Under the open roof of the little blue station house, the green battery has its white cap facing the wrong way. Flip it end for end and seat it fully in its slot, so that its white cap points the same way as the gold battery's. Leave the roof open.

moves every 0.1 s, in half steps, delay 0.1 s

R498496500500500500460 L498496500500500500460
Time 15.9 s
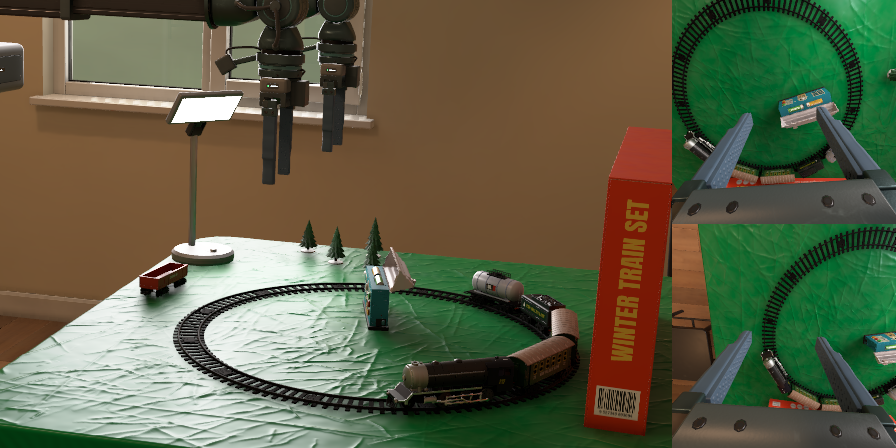C512 R480570653499600500519500598080e456507659 L501570740499600501519500598080e476507743

R502496509500496500460 L500496502498500500460
R509496523500488498460 L501496504496498499460
R514496536500480498500 L504496509496496499500
R519496545499476496460 L504496509494496499460
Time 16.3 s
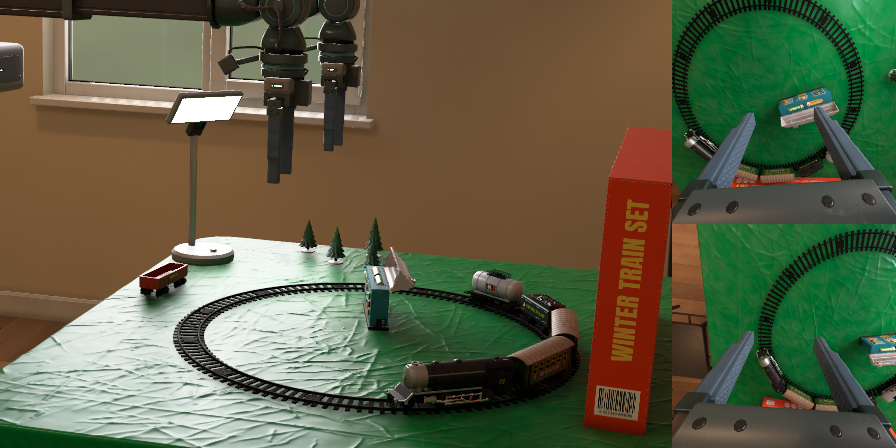C512 R482570657500600500511500599061e457507663 L502570740500600499518502598059e476507745

R523496552499470496467 L506496510492496500460
R527496561499464496500 L507494514492496500460
R535496573499458496500 L511494517490496500470
R540496587499450494500 L513494517488494499500
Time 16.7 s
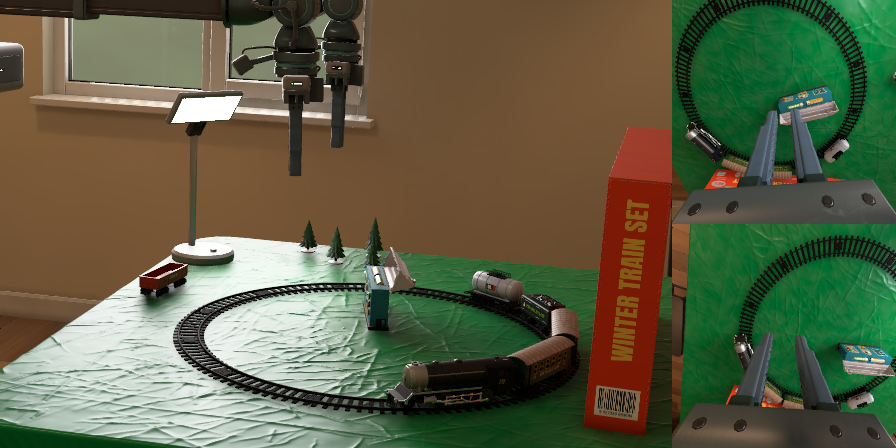C512 R488570668502600500489501599028e460507671 L504570743500600493515507599009e478507749

R545494598499444494500 L514492520485492501500
R550494608497440493500 L516490522484492500500
R554494615496434491500 L517490522484492500500
R556494617494432490500 L517488524484490500500
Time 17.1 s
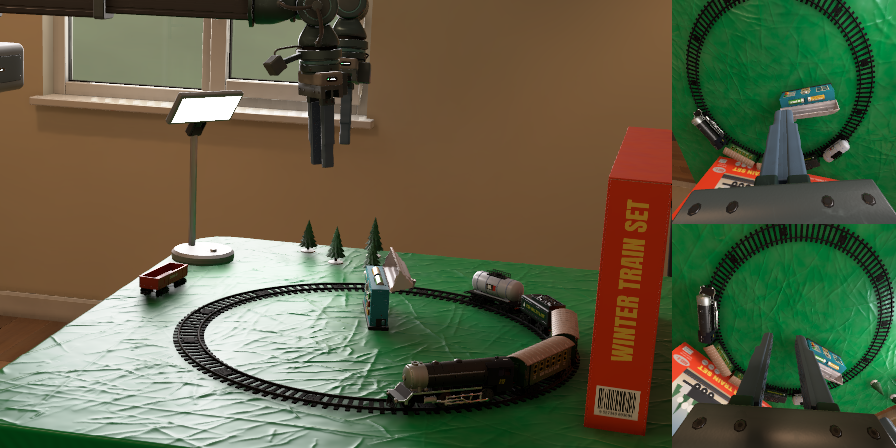C512 R498570690507600500448503586028e467507688 L507569747500598482510518598000e481507758

R556494617494432490500 L517488522482490500500
R554494615494434492500 L516486522484492500500
R550494608494438492500 L516486522484492500500
R547494601494444492500 L514484520485492503500
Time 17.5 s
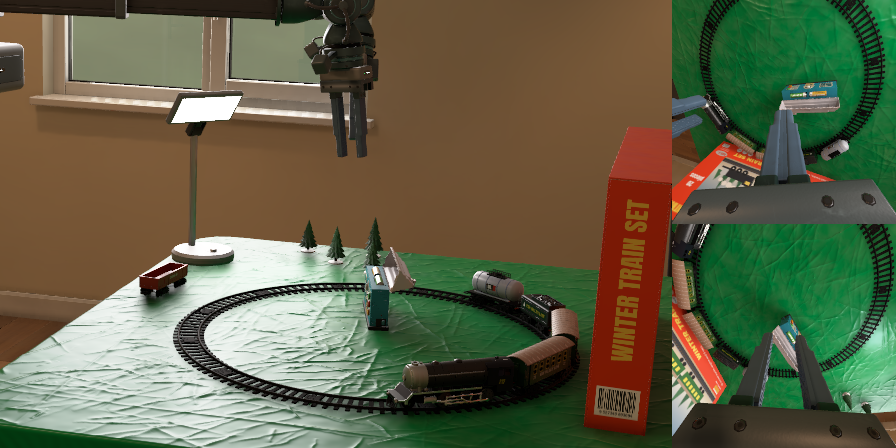C512 R512570718513599501411512545028e478507715 L512567753502595468503531595000e485507772

R540492587494450492500 L513486517487494501500
R534492575493456494500 L509486514489496502500
R529494562493464494500 L508486512491496502500
R525494553495470495500 L506488510492496500500
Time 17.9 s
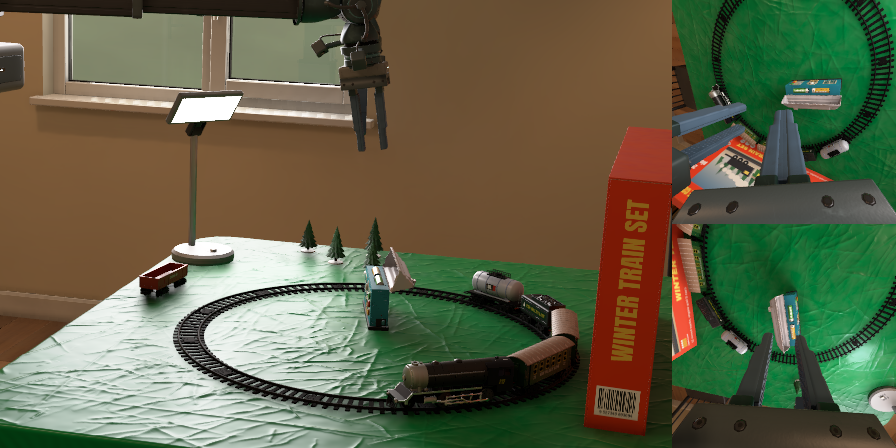C512 R520570734517599501403516515028e483507727 L514565756501592461499539592000e487507778

R519494543497474497500 L505490505494496501500
R515494534497480497500 L503490505496496501500
R509494523498486498500
L500494502498500500500
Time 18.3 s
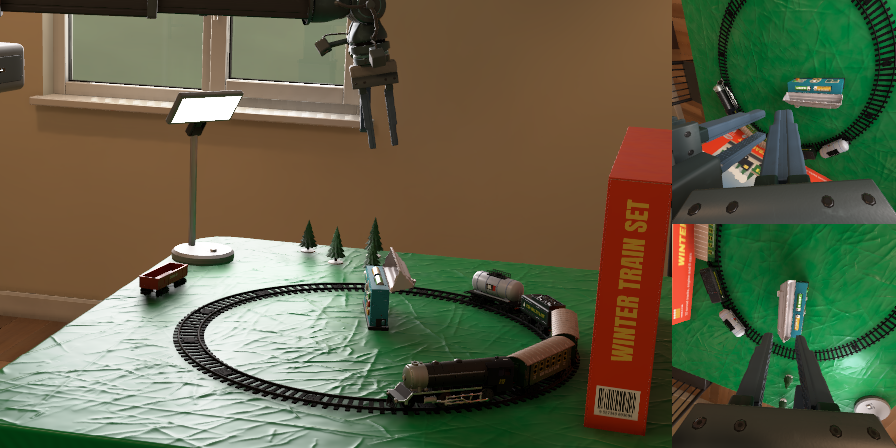C512 R524569743519598501402519496028e487507737 L516564758502590457496543590000e489507782

L498494500
hold
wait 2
R498496500
R498502500e502506500 L496502499e502506500
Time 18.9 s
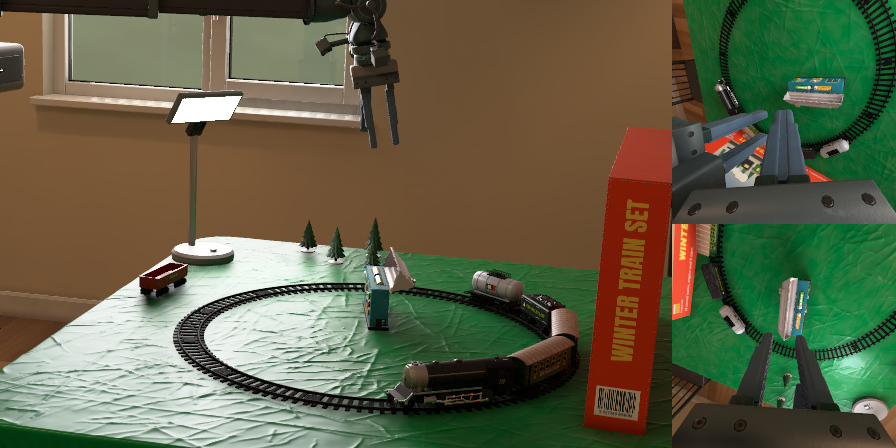C512 R524569743519598501402519496028e487507737 L516564758502590457496543590000e489507783

R498512500e502518500 L498512500e502518500
R498524500e502528500 L498524498e502528498
R498534500e502538500 L498534498e502538498
R497544497e504544501 L497544497e501544496
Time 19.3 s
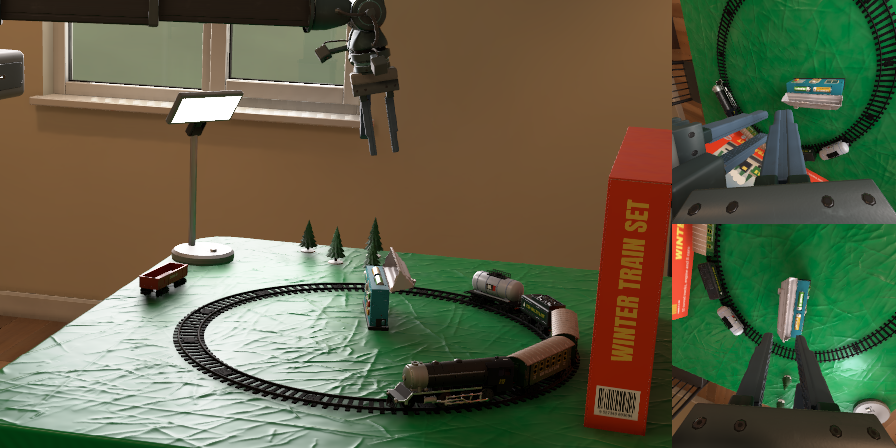C512 R525574743519598501402519496028e488511738 L516569758502590457496543590000e489511783

R497552497e506544499 L498552500e502544492
R498552498e506544499 L498552500e503544495
R498552500e506544501 L498550500e503544497
R498550500e502544500 L496548499e502544498
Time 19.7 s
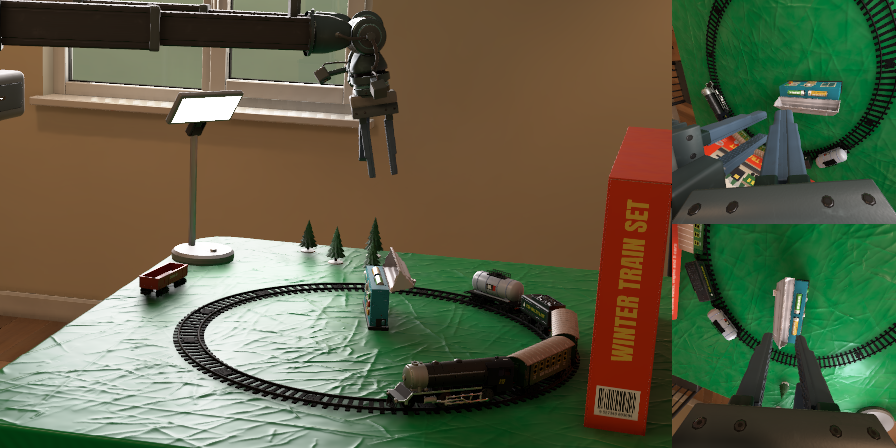C512 R525585743518598501402518496028e488523737 L516580758502591458496542591000e489523782

R498552500e504544501 L497550497e503544497
R498552500e504544501 L498548498e502544498
R496550499e502544500 L498548500e502544498
R496552499e502544500 L498550500e502544498
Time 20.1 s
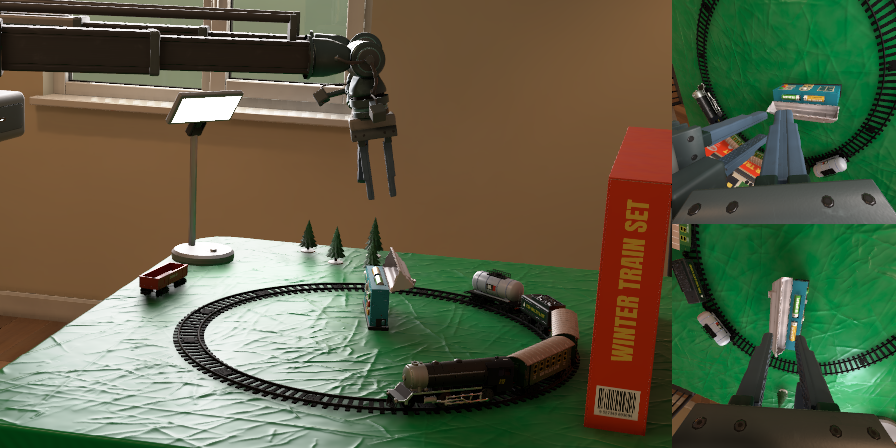C512 R524595743518598501402518496028e488533738 L516591758502591458496542591000e489533782

R498550498e504544501 L498548500e502544498
R498552498e504544501 L498548498e502544498
R498550498e504544501 L498548500e502544498
R498552500e504544501 L496548499e500544498
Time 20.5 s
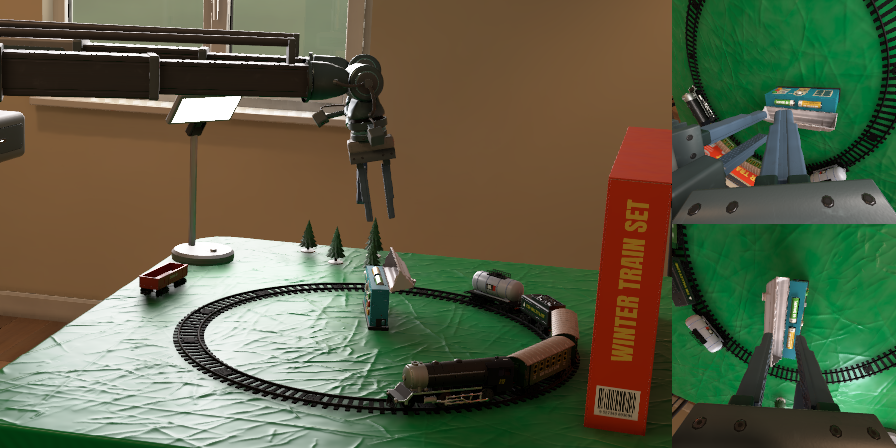C512 R524605743518598501402518496028e488543737 L516600758502591458496542591000e489543782

R498550500e502544500 L498548500e502544498
R498550500e502544500 L498548500e502544498
R498546500e500544500 L498542500e502544502
R498536500e498542500 L498534500e501542506
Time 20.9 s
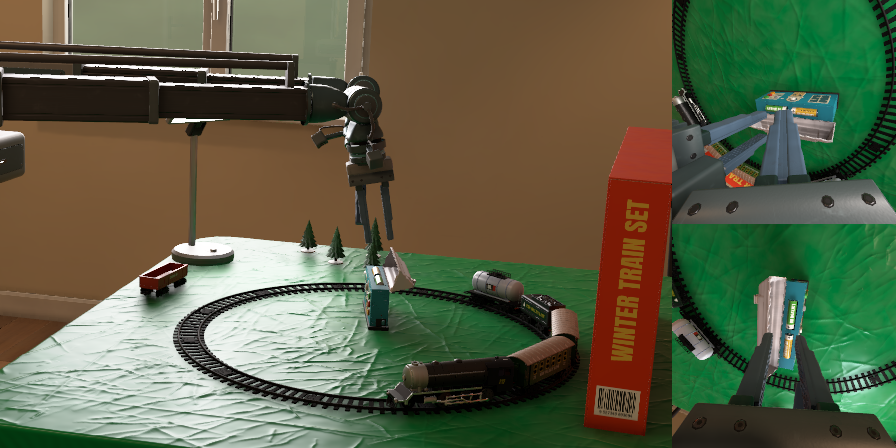C512 R524615743518598501402518496028e488553738 L516610758502591458496542590000e489553782

R498522500e498528500 L498520500e501528504
hold
hold
R497494497
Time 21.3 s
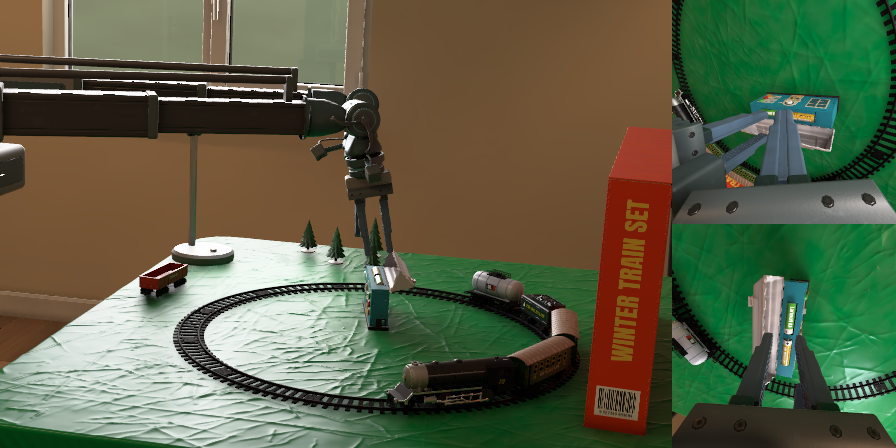C512 R524619743519598501402519496028e487557738 L516613758502590457496544590000e489557783

L498496498
hold
hold
R494494488 L498492498496500499500
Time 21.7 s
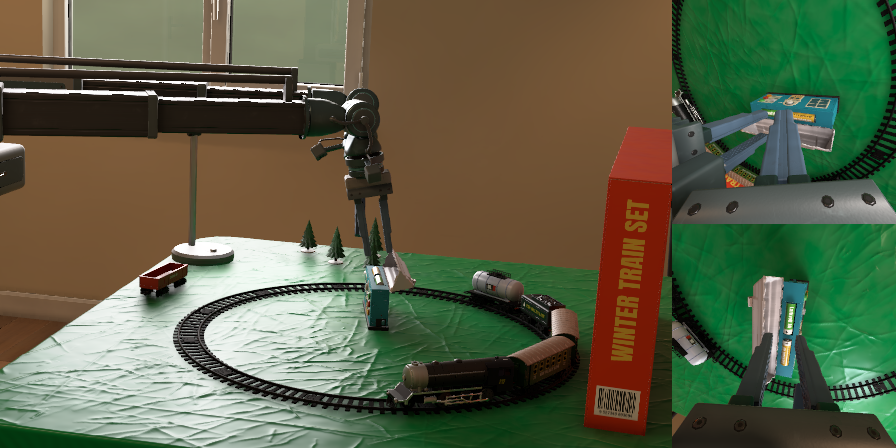C512 R524619743519598501402519496028e487557737 L516614758502590457496543590000e489557783

R491494477 L497488497494502499500
R492494480 L497490497494502499500
R496494491498500500500
L498494500500500500500
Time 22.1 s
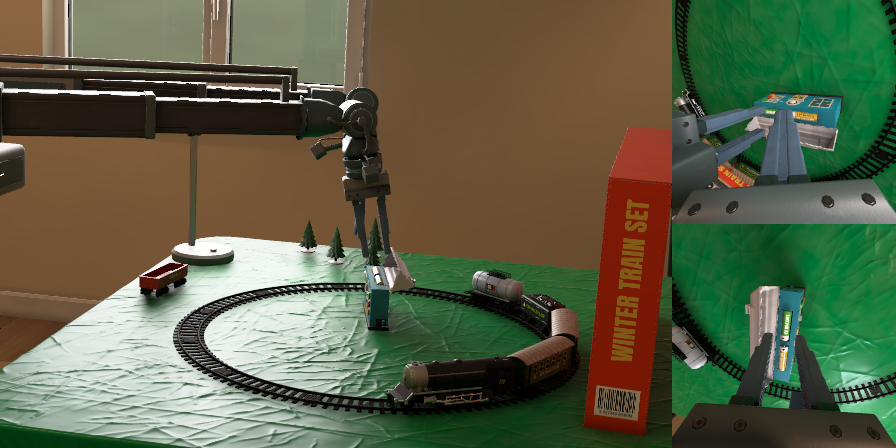C512 R523619740519598501402519496028e486557735 L516613757502588453497547588000e488557784

hold
R498496500 L498496500
R498504500e502510498 L498504498e504510499
R498520500e502526498 L498520498e504526499
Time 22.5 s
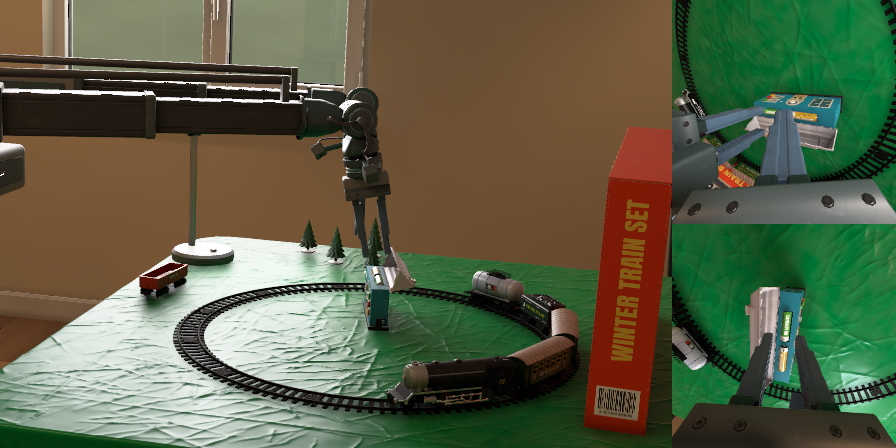C512 R523619740519598500402519496028e486557735 L516613758502589454497546589000e489557784

R498536498e502538498 L498536498e502538498
R498542498e502544498 L498542500e502544498
R498536500e500540498 L498536500e502540500
R498520500e500526498 L498520500e504526501
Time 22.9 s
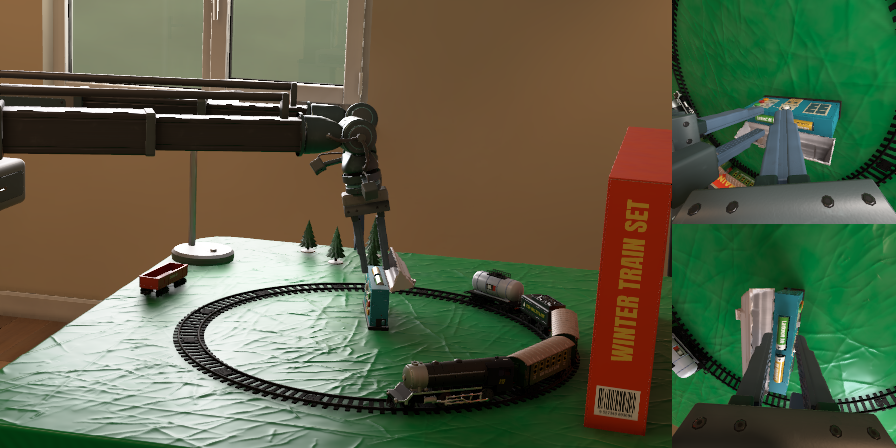C512 R523628740519598500402519496028e486566735 L516622757502589454497546589000e489566784

hold
hold
hold
hold
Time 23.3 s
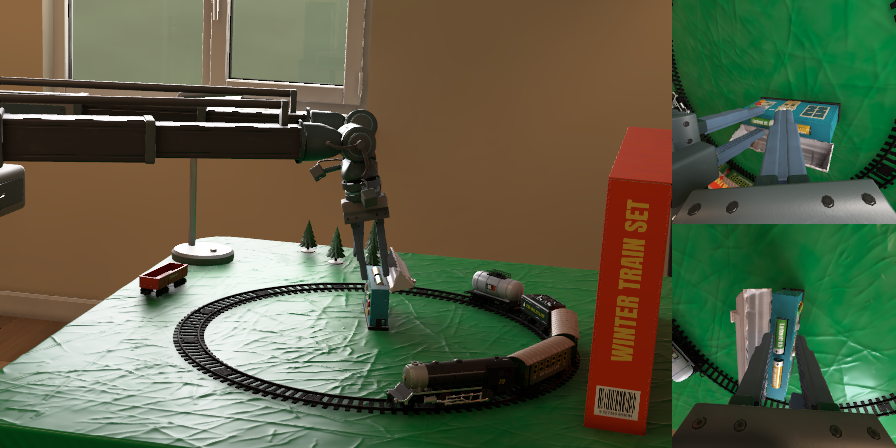C512 R523629740519598500402519496028e486567735 L516623757502589454497546589000e489567784

hold
R498496500 L498496500
R498498500 L498498500
R498502500 L498502500
R498504500 L498504498
R498502500 L498502498
R498502500 L498500500
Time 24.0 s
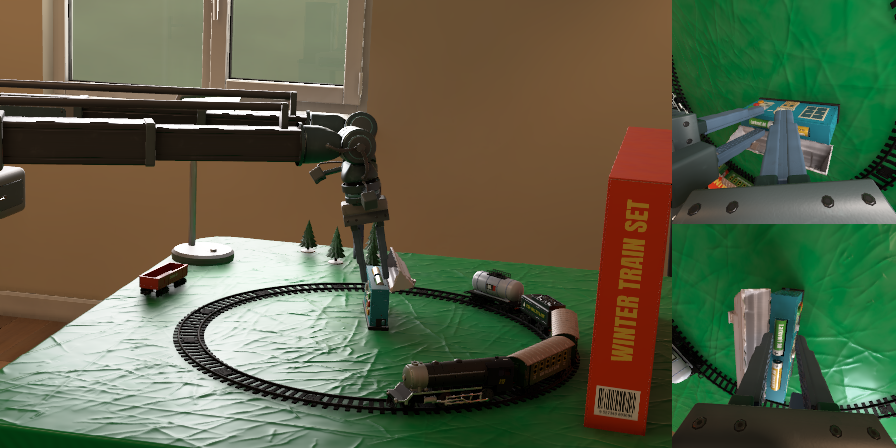C512 R523630740519598500402519496028e486568735 L516624757502589454497546589000e489568784

R498500498 L498500500
hold
hold
hold
R498496500500500500490
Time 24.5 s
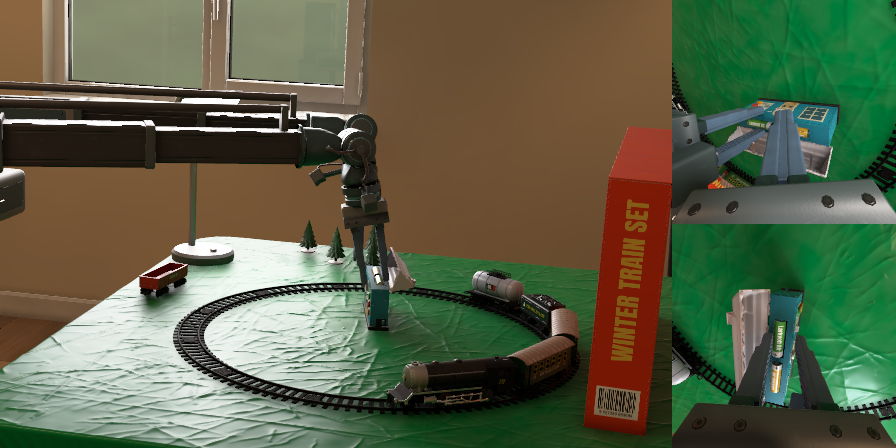C512 R523631740519598500402519496028e486569735 L516625757502589454497546589000e489569784

hold
hold
hold
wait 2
R496496499500502498500
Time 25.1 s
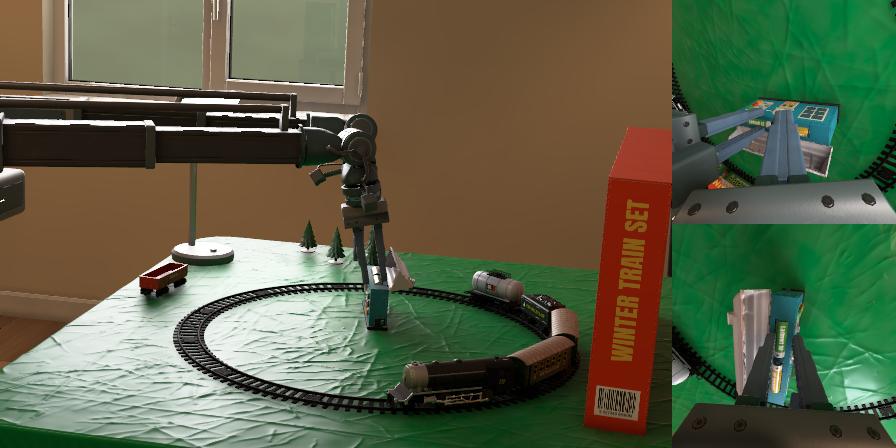C512 R523631740519598500402519496021e486569735 L516625757502589454497546589000e489569784

R492496498500504500507
R488496497500506500500
R484496496500508500500
R480496496500510500500
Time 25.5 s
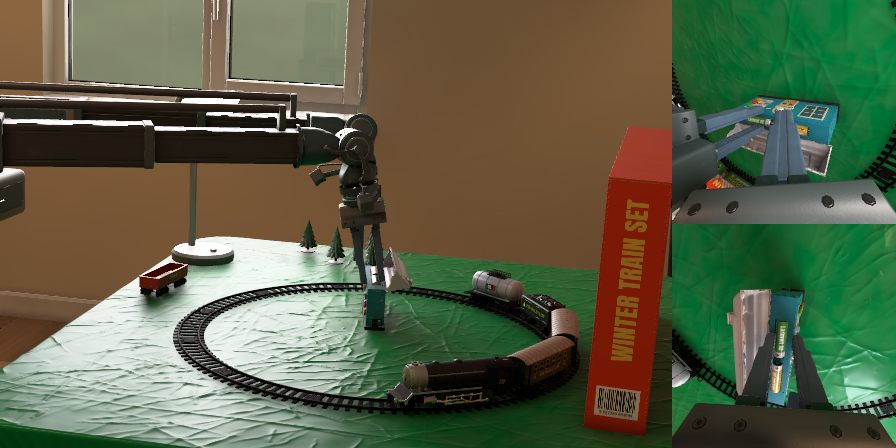C512 R522631740519598499402519500021e485569735 L516625757502589454497546589000e489569784

R476496497500512500500
R474496496500512500500
R472496496500512500500
R475496494500512500500
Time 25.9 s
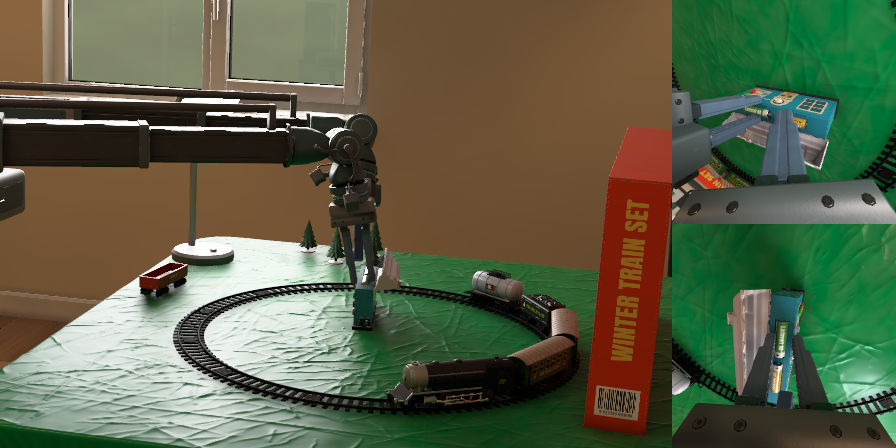C512 R517631739519598498402519509021e480569735 L516625757502589454497546589000e489569784

R479496495500512500500
R484496496500510500500
R488496497500506500500
R492496498
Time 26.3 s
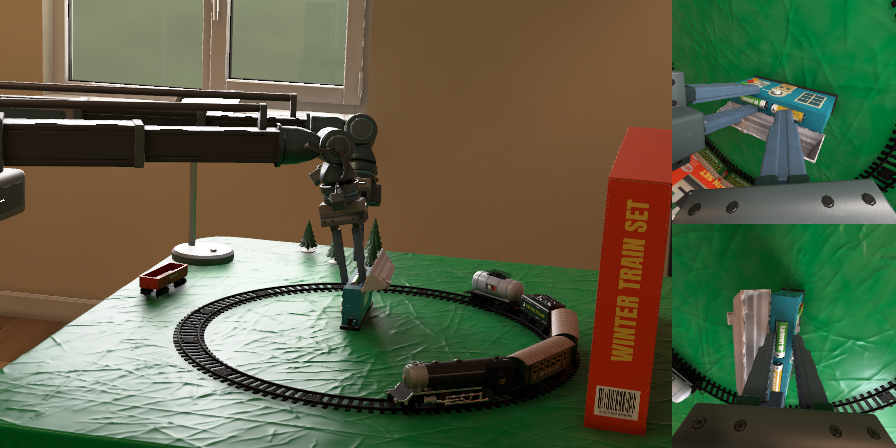C512 R513631738519598496403519516021e476569735 L516625757502589454497546589000e489569784

R494496499500502500500
hold
hold
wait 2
R498496500500500498510
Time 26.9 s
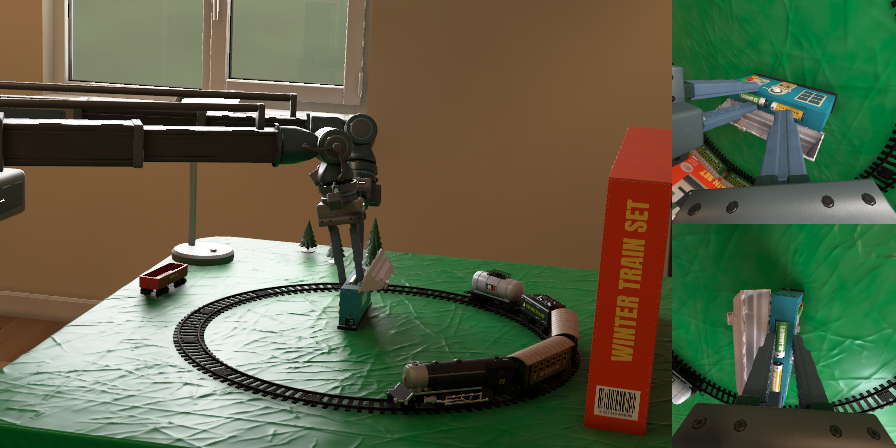C512 R513631738518598496403519517021e476569735 L516625757502589454497546589000e489569784

R496496499500500498504
hold
hold
hold
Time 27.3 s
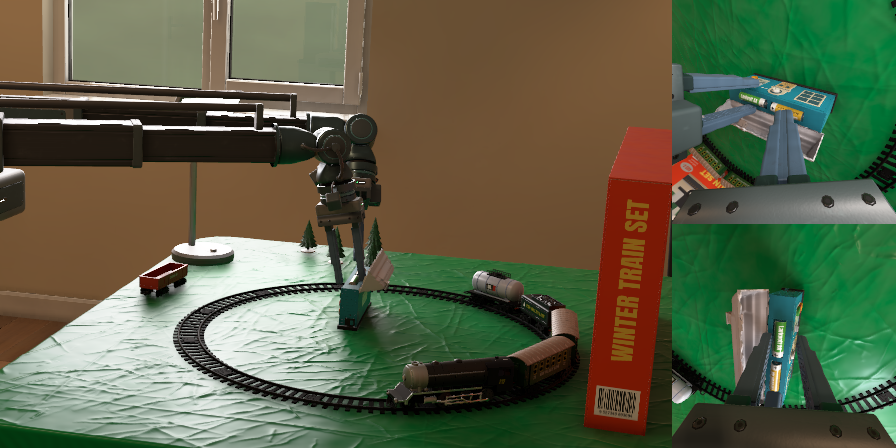C512 R512631738519598496403519517027e475569735 L516625757502589454497546589000e489569784

hold
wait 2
R498492500 L498492500
R498480500e502484498 L498480500e502484500
R498468500e502472498 L498466500e502472500
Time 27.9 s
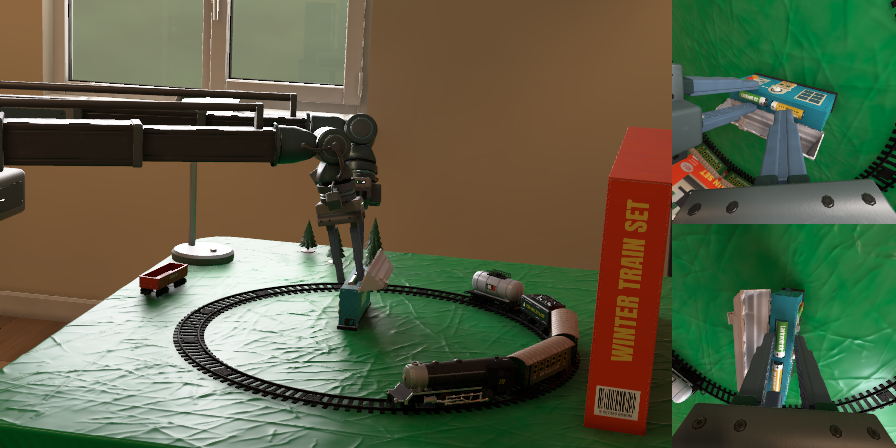C512 R512631739519598496403519517025e475569735 L516625757502589454497546589000e489569784

R498464500e504468499 L498464500e502468500
R498476498e502480498 L498474500e502480498
L498488498
hold
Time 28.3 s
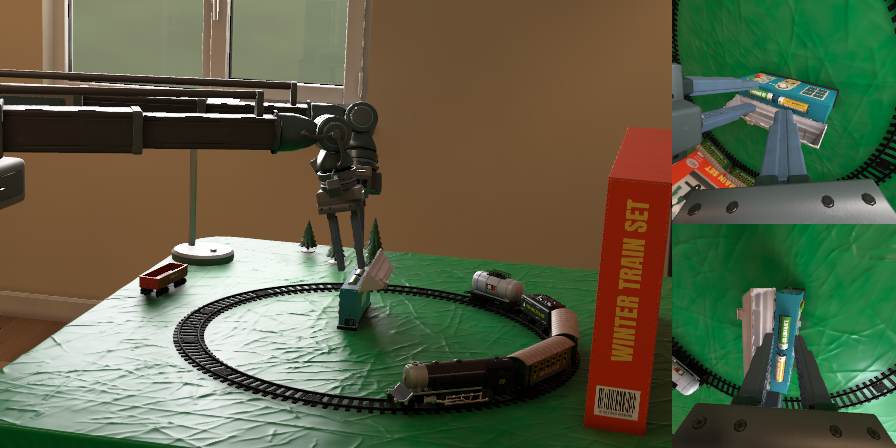C512 R512625738519598496403519517025e475564735 L516619757502589454497547588000e489564784

R498496500
hold
R498496500500500500490
R498498500503500507500 L498500500504508499500
R500502498504500517500 L500506498511518498500
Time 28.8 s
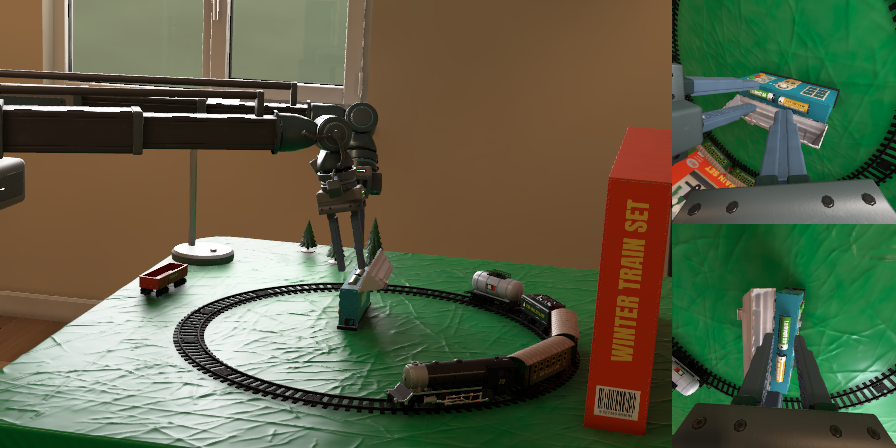C512 R512626739517598497403518517025e477564735 L516620758501589455499545589000e489564783

R503502497505500524500 L503510495515526499500
R504500499504500526500 L503510497516528502500
R502498500504500519500 L501504496512522501500
hold
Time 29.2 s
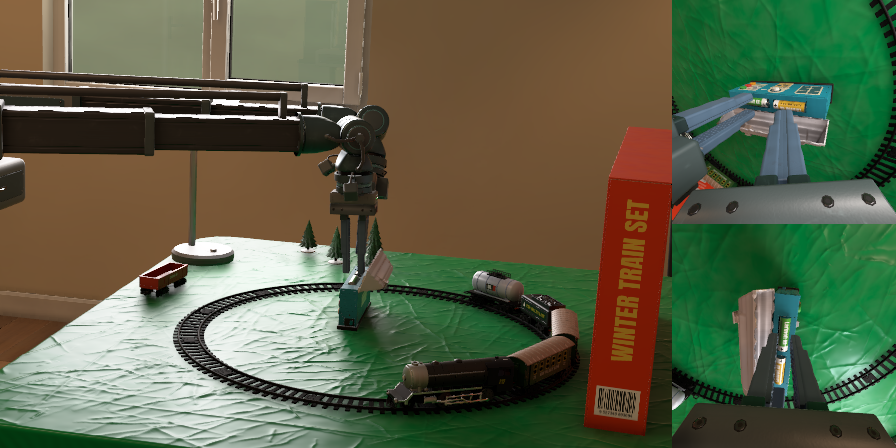C512 R514627738501600500402501517015e488564734 L517623757493593464516537592000e495564778

R496494499
R496494499500500500500 L498494502
hold
L498496500
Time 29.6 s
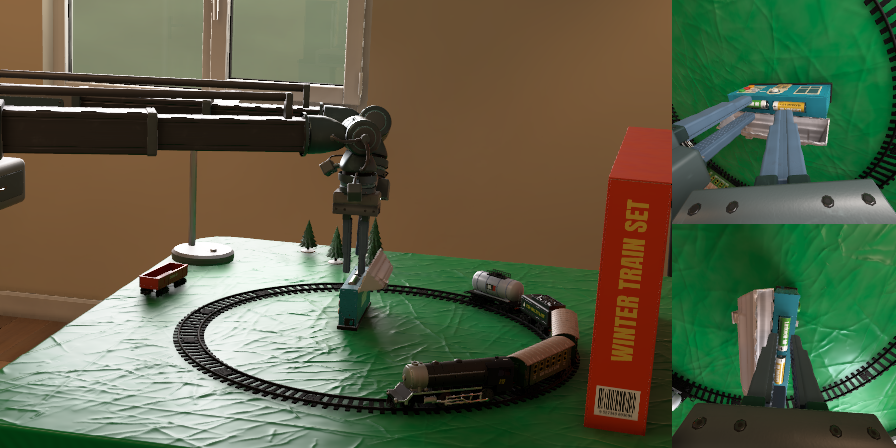C512 R513627738500600500402500517015e488564734 L517623757493593465516536592000e495564777

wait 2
R498498498 L498498500
R498500498 L498500500
R498502500 L498502500
R498502500 L498502498
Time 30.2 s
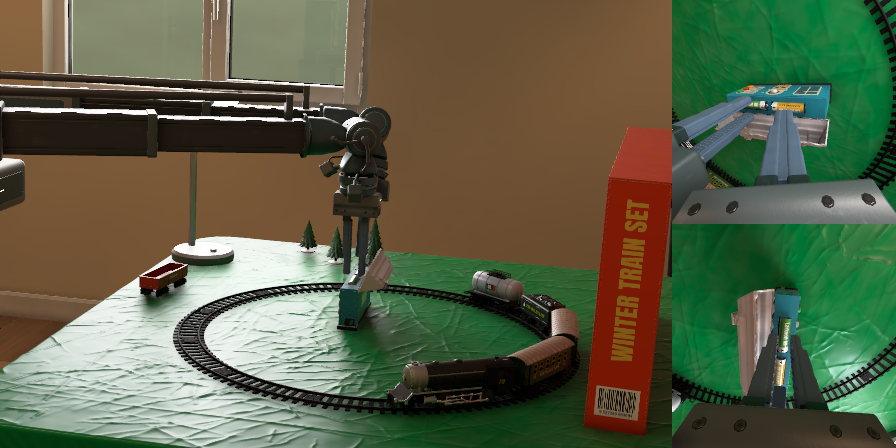C512 R513628738500600500402500517015e488565734 L517624757493593465516536592000e495565777

R498504500 L498504498
R498504500 L498504500
R498504500 L498504500
R498504500 L498504500
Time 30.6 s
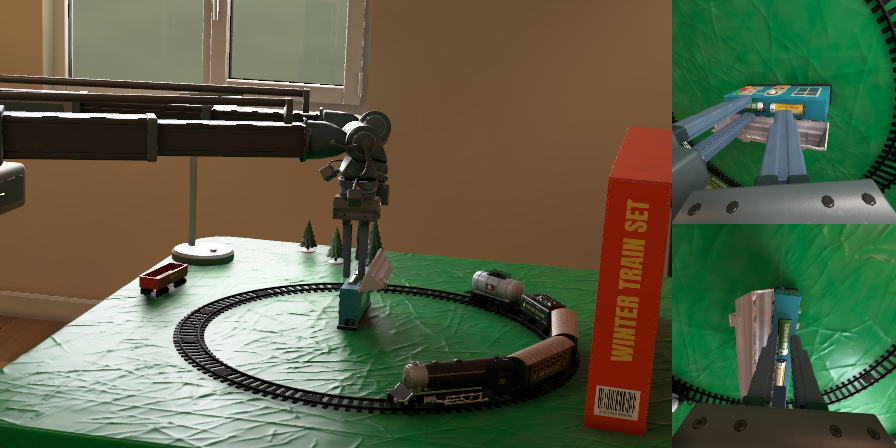C512 R513629738500600500402500517015e488566734 L517625757493593465516536592000e495566777

R498504498 L498504500
R498502498 L498502500
R498500500 L498500500
R498500500 L498500498
